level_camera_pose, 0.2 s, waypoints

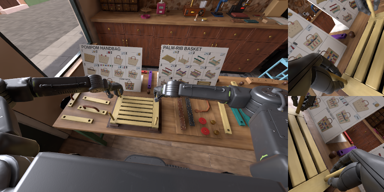R 84 504 363, 1 100 0, -38 0 93, 6, tips 13 28 105, 18 49 106, 3 45 105, -10 42 102, -23 43 91. L -162 505 388, 0 100 0, -57 0 -82, 6, tips 13 -29 105, 18 -50 106, 3 -45 106, -10 -42 103, -23 -43 92. Base. Camera 568, 0 80 60, 100 0 0
R521626341501600500462500593006t500500500i500500500m500500500r500500500l500500500 L460626347500600500443500418006t500500500i500500500m500500500r500500500l500500500 B500500500

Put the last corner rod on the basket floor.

R521625341501600500462500593008t500499500i500502500m500502500r500502500l500502500 L459625347500600500443500418009t500502500i500499500m500498500r500498500l500498500
